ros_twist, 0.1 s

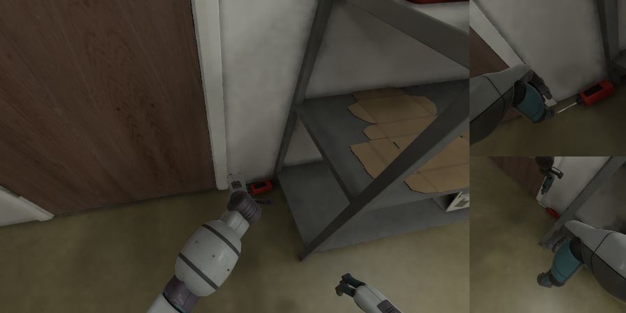R 327 -354 202, 0 0 -100, 96 27 0, 71, tips 21 13 153, 30 103 154, 6 104 155. L 771 -61 150, 23 0 -97, -95 -20 -22, 22, tips 21 -37 153, 30 -79 155, 6 -79 154. Base. Head -6 52. Camera 340 -8 940, 62 -6 -78, -10 -99 0

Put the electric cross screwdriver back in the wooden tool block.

right_twist: {linear: {x: 0.000, y: 0.000, z: 0.000}, angular: {x: 0.00, y: 0.00, z: 0.00}}
right_gripper: {position: 0.071}
right_thumb: {thumb_x: 0.000, thumb_y: 0.000, thumb_z: 0.000}
right_index: {index_x: 0.000, index_y: 0.000, index_z: 0.000}
right_middle: {middle_x: 0.000, middle_y: 0.000, middle_z: 0.000}
left_twist: {linear: {x: 0.095, y: -0.054, z: -0.173}, angular: {x: 0.10, y: 0.11, z: 0.04}}
left_gripper: {position: 0.022}
left_thumb: {thumb_x: 0.000, thumb_y: 0.000, thumb_z: 0.000}
left_index: {index_x: 0.000, index_y: 0.000, index_z: 0.000}
left_middle: {middle_x: 0.000, middle_y: 0.000, middle_z: 0.000}
cmd_vel: {linear: {x: 0.000, y: 0.000}, angular: {z: 0.00}}
head: {pan: 0.00, tilt: 0.00}
